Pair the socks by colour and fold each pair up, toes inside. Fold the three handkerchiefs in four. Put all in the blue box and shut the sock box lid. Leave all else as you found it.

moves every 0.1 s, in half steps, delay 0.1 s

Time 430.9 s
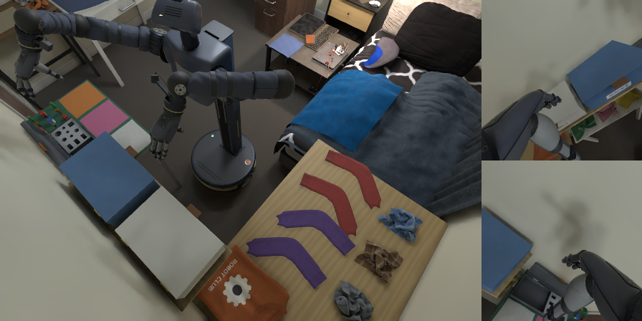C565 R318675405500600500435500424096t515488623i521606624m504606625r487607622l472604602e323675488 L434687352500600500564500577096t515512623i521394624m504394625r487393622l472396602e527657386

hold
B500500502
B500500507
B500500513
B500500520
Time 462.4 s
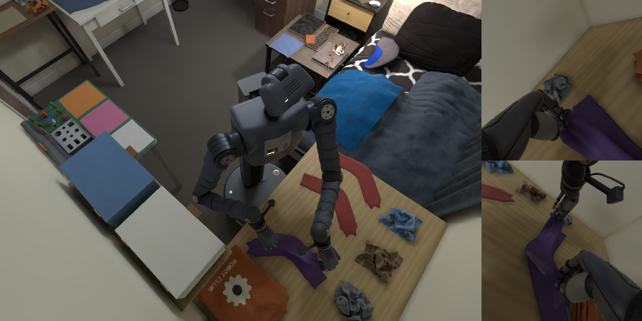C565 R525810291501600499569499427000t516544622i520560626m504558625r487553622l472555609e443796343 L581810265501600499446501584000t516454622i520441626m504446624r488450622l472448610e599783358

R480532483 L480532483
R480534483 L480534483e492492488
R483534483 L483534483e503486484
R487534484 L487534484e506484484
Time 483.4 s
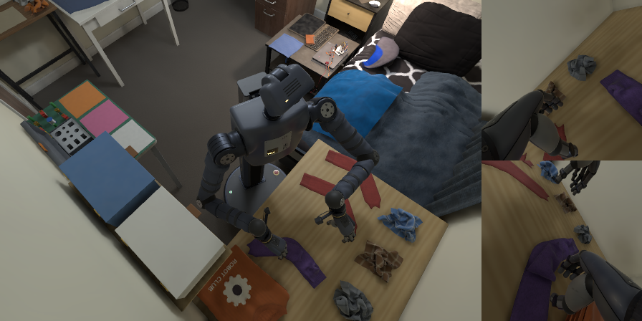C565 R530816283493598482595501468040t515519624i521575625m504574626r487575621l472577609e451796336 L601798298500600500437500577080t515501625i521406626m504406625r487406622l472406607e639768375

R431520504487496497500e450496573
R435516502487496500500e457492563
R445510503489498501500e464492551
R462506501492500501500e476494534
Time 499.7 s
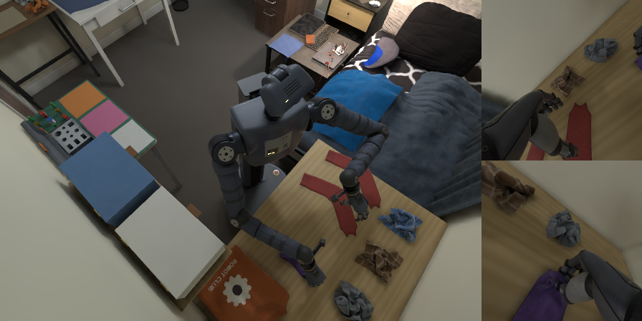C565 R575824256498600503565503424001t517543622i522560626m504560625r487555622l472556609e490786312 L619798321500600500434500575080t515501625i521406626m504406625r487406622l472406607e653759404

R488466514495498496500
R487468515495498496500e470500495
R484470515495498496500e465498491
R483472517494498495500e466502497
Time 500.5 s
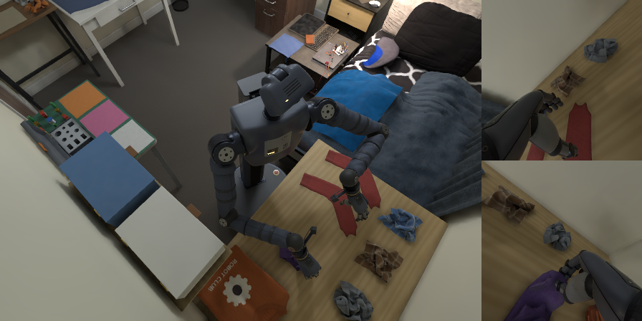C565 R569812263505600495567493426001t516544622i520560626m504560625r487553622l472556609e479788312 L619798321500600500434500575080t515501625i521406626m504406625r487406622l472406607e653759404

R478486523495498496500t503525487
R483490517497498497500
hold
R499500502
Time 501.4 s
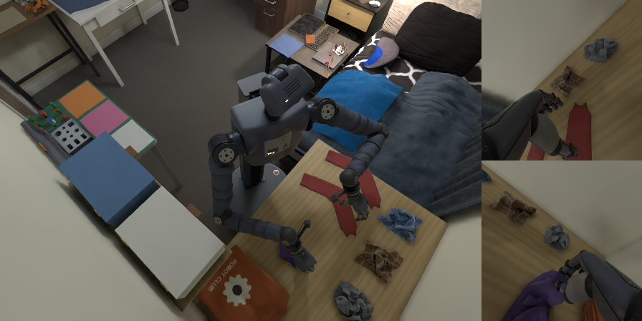C565 R565810268507599492568489428001t516544622i520560626m504560625r487553622l472556609e471790315 L619798321500600500434500575080t515501625i521406626m504406625r487406622l472406607e653759404

R476500524494500495500
R474500528492500493500
R472502529492500491500
R471506531492500491500
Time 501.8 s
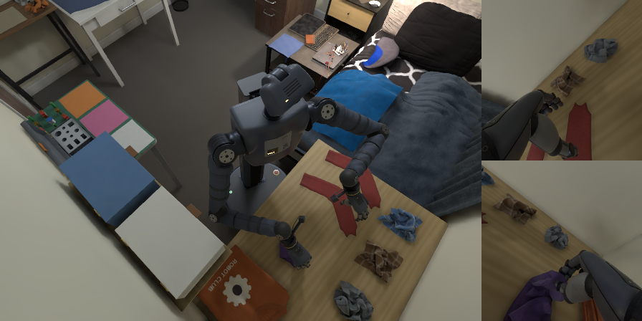C565 R560810273512598487567482428001t516544622i520560626m504560625r487553622l472556609e463792321 L619798321500600500434500575080t515501625i521406626m504406625r487406622l472406607e653759404

R470508529491500492500
R468508528491500492500
R469514526491500492500
R472522526491500492500
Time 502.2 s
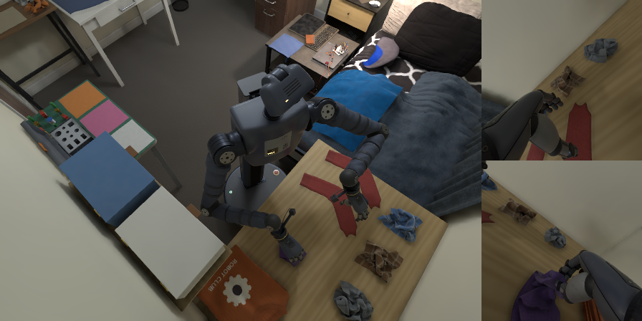C565 R554811278518597481566474430001t516544622i520560626m504560625r487553622l472556609e455794327 L619798321500600500434500575080t515501625i521406626m504406625r487406622l472406607e653759404

R475526523491500492500
R477526520492500493500
R481524516495500493500
R485520514495500493500
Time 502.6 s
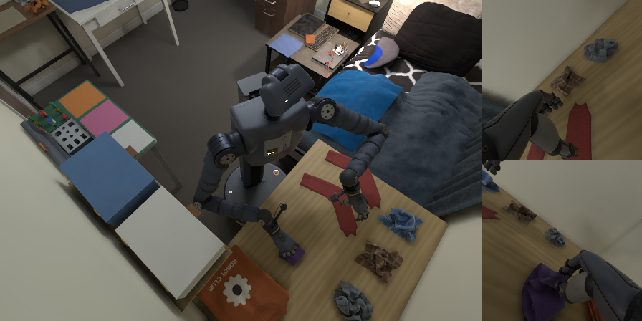C565 R548817284524594475564465432001t516544622i520561626m504560625r487553622l472556609e444795338 L619798321500600500434500575080t515501625i521406626m504406625r487406622l472406607e653759404

R491512508
hold
hold
hold
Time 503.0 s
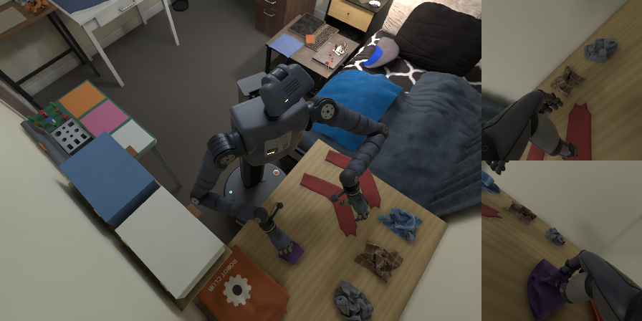C565 R546819285526593473563463432001t516544622i520561626m504560625r487553622l472556609e443795341 L619798321500600500434500575080t515501625i521406626m504406625r487406622l472406607e653759404

hold
R495504509498500499500
R491506516497500497500
R489506519497500497500
R490506518497500497500
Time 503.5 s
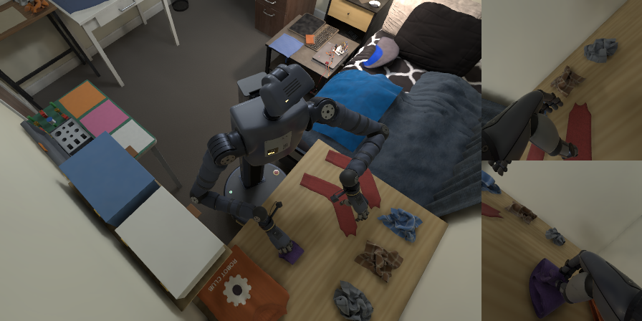C565 R545820287527592472563461433001t516545622i520561626m504560625r487553622l472556609e441795344 L619798321500600500434500575080t515501625i521406626m504406625r487406622l472406607e653759404

R492506512t501515493i500486494m500495497r500504500l500503501
R495504506t499496500i500498498m500503499r500510500l500508501
R497502503t499483503i500506499m500508500r501509499l500513500
R497500503t499480503i500508500m500508501r500511500
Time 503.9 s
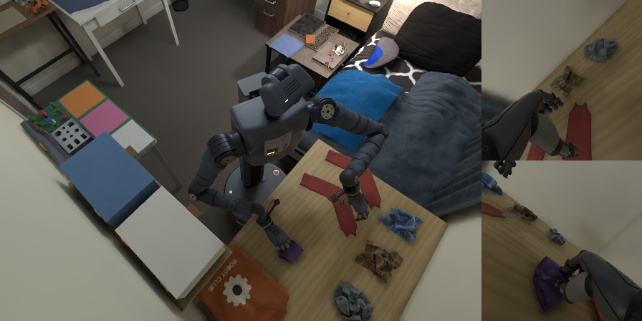C565 R544821289528592471563460433004t516542622i521561625m504562624r487560622l472561610e439795347 L619798321500600500434500575080t515501625i521406626m504406625r487406622l472406607e653759404

R496500505t499484502l500507499
R496500505t499494500i500503500m500501500r500504500
R493500508t500496500i500504500m500503500r500504500l500505500
R488500511t500498500i500503500
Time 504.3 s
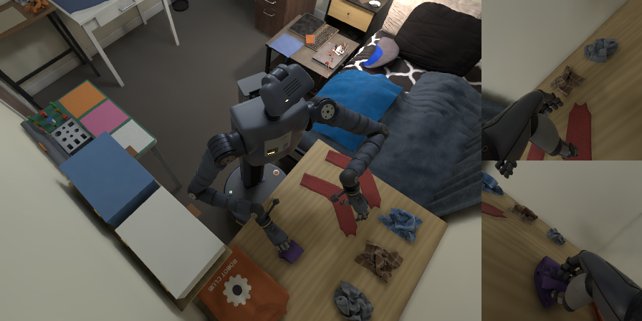C565 R543821290528591471563460433029t515524624i521569625m504569625r488568622l472571609e438795348 L619798321500600500434500575080t515501625i521406626m504406625r487406622l472406607e653759404

R485500514r500503500
R485500514
R485500514
R485500511e482490506
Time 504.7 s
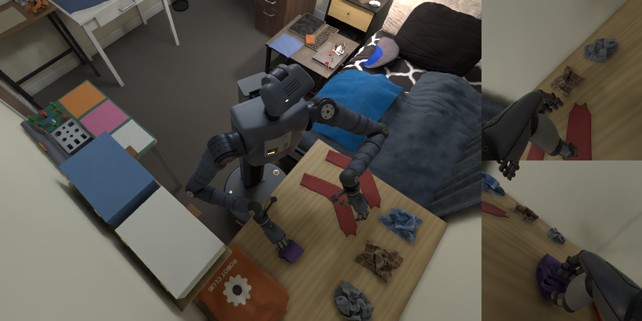C565 R540821293528592471563460433034t515523624i521571625m504571626r488572622l472574609e436794350 L619798321500600500434500575080t515501625i521406626m504406625r487406622l472406607e653759404

R487500512e482490506
R487498512t500496500i500504500m500504500r500503500l500503500
R491488511503498503500t500492500i500508500m500508500r500508500l501507500
R496476507505494507500l500507500
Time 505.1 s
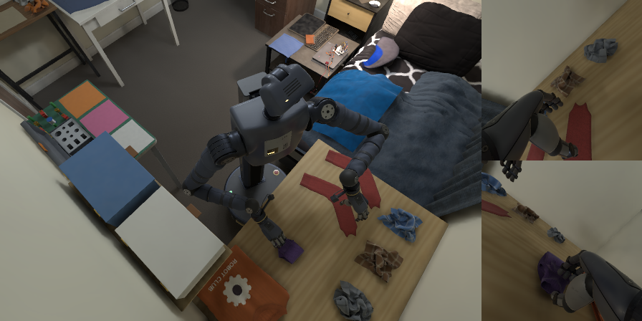C565 R537820296527592471563460433038t515521624i521574626m504574626r488574622l472576609e431791351 L619798321500600500434500575080t515501625i521406626m504406625r487406622l472406607e653759404

R503464503508494509500
R507460498511494509500
R514458493512494510500
R520458489511494512500
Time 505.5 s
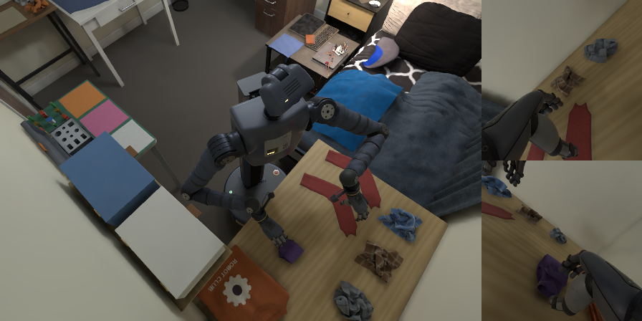C565 R538813296523595478568468434049t515515624i521579625m504579626r488580622l472582609e434790340 L619798321500600500434500575080t515501625i521406626m504406625r487406622l472406607e653759404

R528460482511494512500
R534464479509494511500
R532472478508494509500
R527480481508496507500
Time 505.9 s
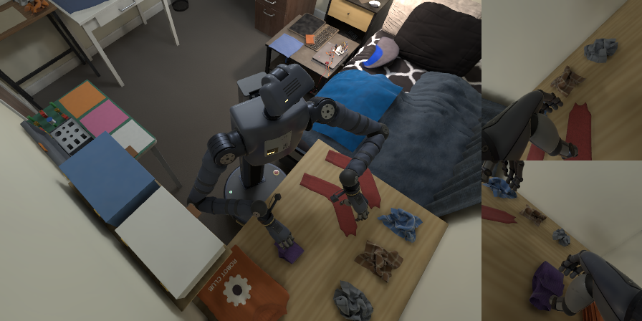C565 R544805293515598486573479435049t515515624i521579625m504579626r488580622l472582609e445790327 L619798321500600500434500575080t515501625i521406626m504406625r487406622l472406607e653759404

R515488489
hold
R500500500
R500500500
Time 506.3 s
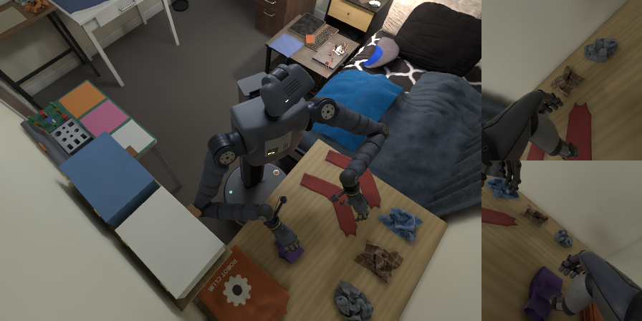C565 R546803291513599489574483435049t515515624i521579625m504579626r488580622l472582609e448790325 L619798321500600500434500575080t515501625i521406626m504406625r487406622l472406607e653759404

B500500501
B499500507
B498500518
B497500532
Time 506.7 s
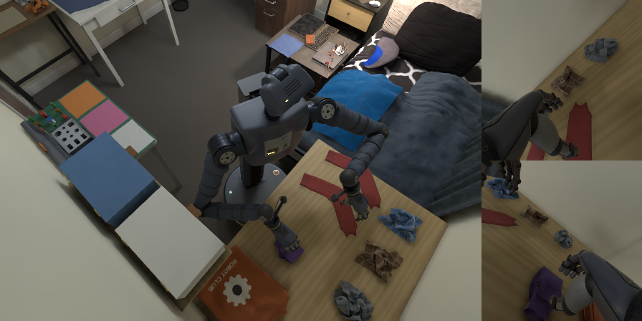C565 R548803291514598489575483436049t515515624i521579625m504579626r488580622l472582609e450790323 L620798323500600500433500574080t515501625i521406626m504406625r487406622l472406607e653759407

L502500504 B496500544
R503500503499498502500 B494500554
B493500562
R502498501500500500500 B492500569
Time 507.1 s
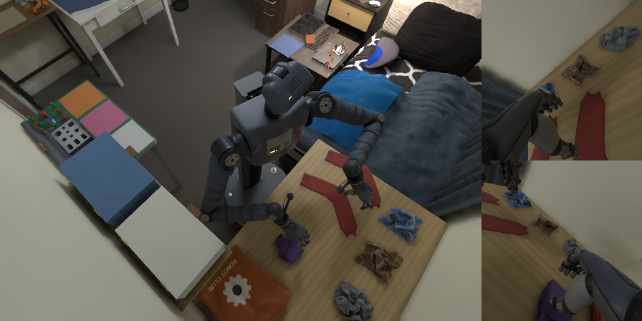C565 R563803298515599491584483449049t515515624i521579625m504579626r488580622l472582609e462790315 L630798340500600500423500564080t515501625i521406626m504406625r487406622l472406607e649759431

B492499573
L500500503 B492499575
B492499574
B493499571
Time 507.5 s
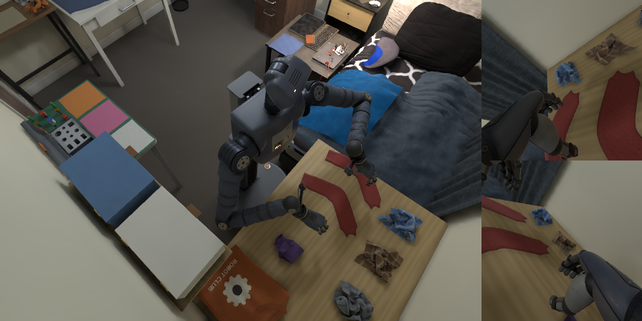C565 R584803314516599494593483468049t515515624i521579625m504579626r488580622l472582609e482790308 L640798370500600500411500545080t515501625i521406626m504406625r487406622l472406607e638759462

B493499566
B493500558
B495500549
R498500499 L500498497 B496500538
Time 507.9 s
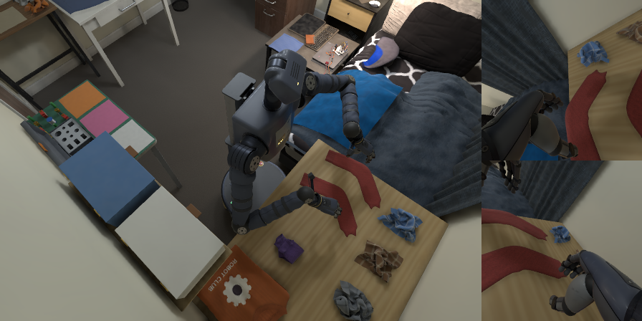C565 R597803328517599497597483485049t515515624i521579625m504579626r488580622l472582609e496790305 L643798393500600500404500529080t515501625i521406626m504406625r487406622l472406607e627759481

B497500526
L500500497 B499500513
R497500497 L498500496
hold
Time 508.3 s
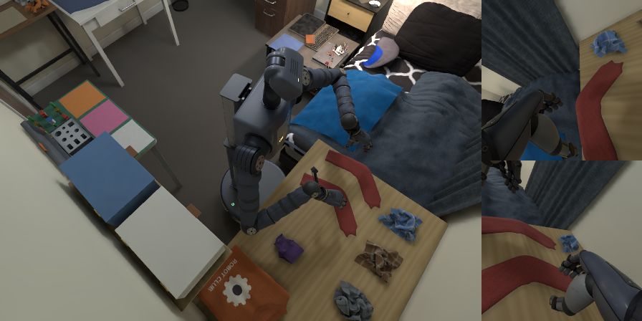C565 R603803336517598499598483493049t515515624i521579625m504579626r488580622l472582609e504790304 L642798405500600500402500521080t515501625i521406626m504406625r487406622l472406607e620759491

hold
hold
Rt500502500i500499500m500499500r500499500l500499500 L497500500500502500500t500501500i500499500m500501500l500501501
R503500497t500506500i500495500m500494500r500495500l500495500 L493500496500508500500t500493500i500507500m500509500r500508500l500509502
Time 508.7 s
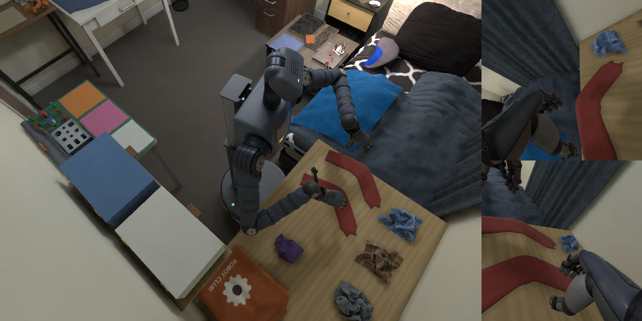C565 R602803336517598499598483493049t515515624i521579625m504579626r488580622l472582609e503790304 L642798404500600500402500521080t515501625i521406626m504406625r487406622l472406607e620759490

R507500495500498503500 L484500491500516500500t500490500i500510500m500512500r500511500l500511502
R508500494t500504500i500495500m500495500r500495500l500495500 L481500489500520500500t500490500i500510500m500512500r500511500l500513501
R508500494500498503500t501507499i500496499m500498499r500497500 L478500489500522500500t500491500i500510500m500512500r500511500l500511500
R508500494t500501500i500498500m500499500 L476502488500524500500t500491500i500511500m500507500r500511500l500503500
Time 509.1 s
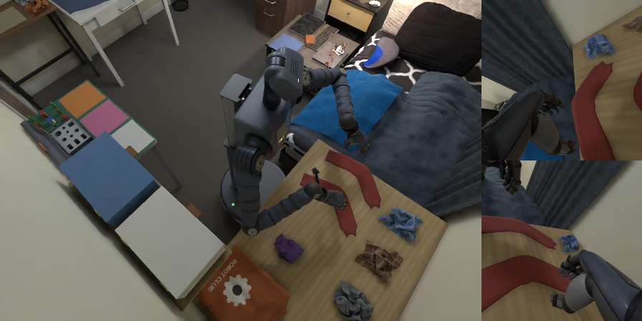C565 R603803335516599499599484494039t515520624i521574626m504574626r488575622l472576609e505789304 L640798402500600500405500531061t515492625i521415626m504418625r487416622l472418610e620759491

R511500494499496502500t500507499i500496499m500497499 L475502486500526500500t500491500i500510500m500505500r500505500l500503500
R512500492500496503500t500498500i500500501m500499500 L473502485500526500500t500496500i500503500m500501500r500504500
R511500491500496503500i500501500m500501500 L472502484500528500500t501493499i500505499m500505499
R511500491 L470504482499530502500t500497500i500501500m500502500
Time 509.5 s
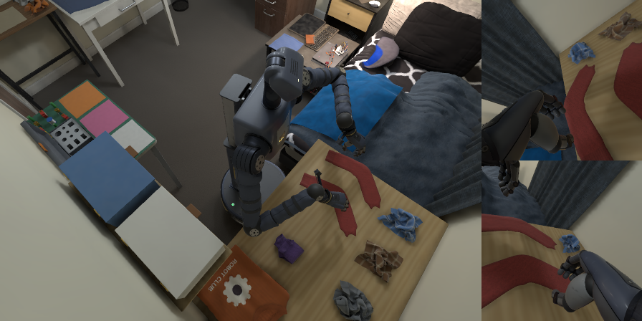C565 R606803334514599499599486497030t515525624i521570625m504571625r488573622l472575609e507788303 L634798399500600500412500548042t515483625i521427626m504426625r487425622l472425610e619759492

R512502489500498503500m500501500 L470504482499530502500t500492499i500505499m500502500
R513502490500496503500 L470504482500530500500t500499500i500499500m500499500
R513502490500496503500 L470504480500532500500
R515502489500496503500 L469506478500534500500
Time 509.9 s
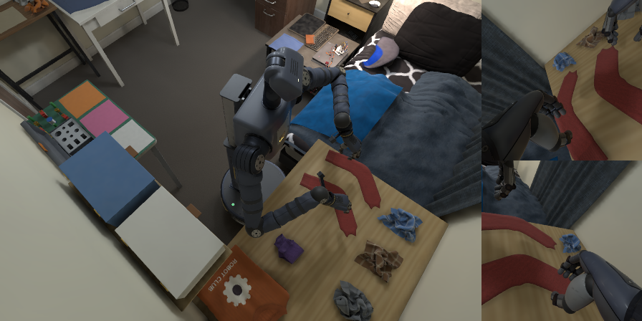C565 R608803331512599499599488499035t515522624i521572625m504573625r488573622l472575609e509787301 L628799396500600500426500567033t515476624i521430625m504428625r487427622l472425610e619758493

R515502489500496503500 L467506477499534502500
R515502489500496503500 L467506477497534500500
R515502489500498503500 L469508478500534500500e508496494
R516502487500496503500 L467508477500534500500
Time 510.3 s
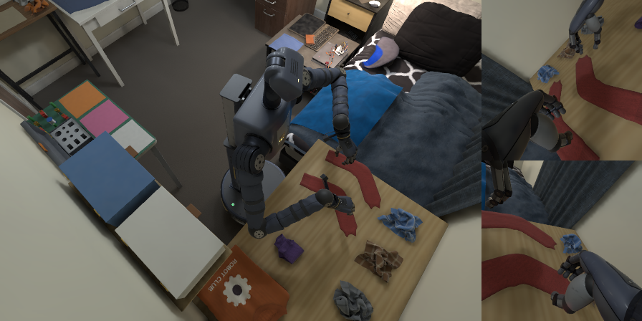C565 R612804329509600500600491502035t515522624i521572625m504573625r488573622l472575609e513786300 L619801390500600500449500586036t515478624i521428625m504427625r487427622l472425610e620759491

R516504487499496504500 L467510477500534500500
R517506486499496504500 L467510477500534500500
R516504487500496503500 L467510477499534502500
R516504487500498503500 L466512476499534502500
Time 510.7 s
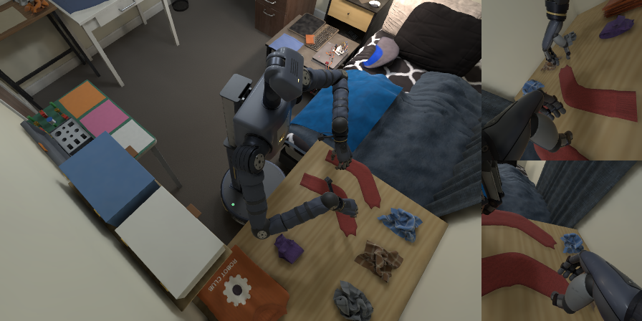C565 R615805326507600500600493505035t515522624i521572625m504573625r488573622l472575609e516784299 L613803385500600500470500595036t515478624i521428625m504427625r487427622l472425610e621759488

R516506487500498503500 L467512474500534500500
R517506486500496503500 L468510475500534500500
R517506486500496503500 L468512475500534500500
R519508487499496502500 L467516474499532502500
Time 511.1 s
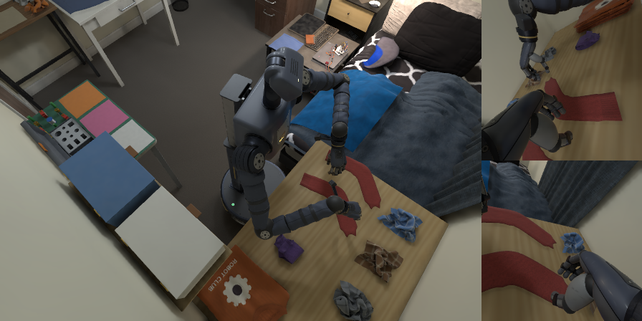C565 R619806323504600500600496508035t515522624i521572625m504573625r488573622l472575609e520783299 L605806379500600500499500600036t515478624i521428625m504427625r487427622l472425610e624761481

R519514487499496502500 L465518473497532500500
R519522484500496503500 L464522472497532500500
R520528483500496500500 L464528469499530502500
R519532484500496500500 L467532471499528502500
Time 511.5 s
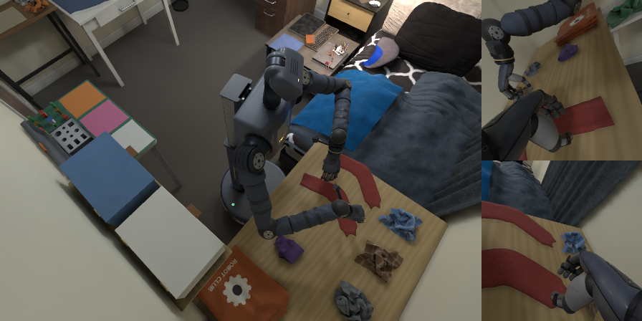C565 R623809320502600500599498511035t515522624i521572625m504573625r488573622l472575609e523782299 L598809374500600499521501598036t515478624i521428625m504427625r487427622l472425610e625763475

R516536487 L473534477497528500500
R512536492500498500500 L483536486498526499500
R505538497500498500500 L491536492500520500500
R501542498500498500500 L495540496500512500500
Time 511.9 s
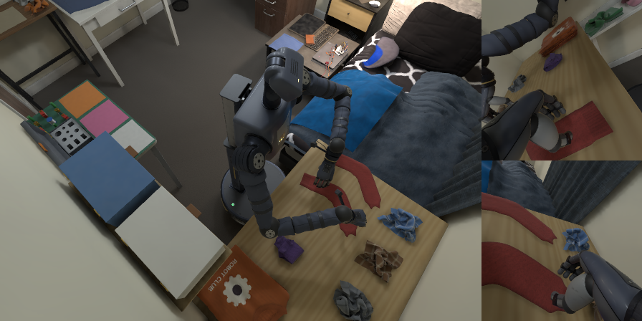C565 R626817317502600500599498513036t515522624i521572625m504573625r488573622l472575609e524783300 L592817369500600499541502591036t515478624i521428625m504427625r487427622l472425610e625767467

R498544499 L497544500e494510498
R500546500 L499546502e493512499
R500544500 L500544500
R499528502 L500526500
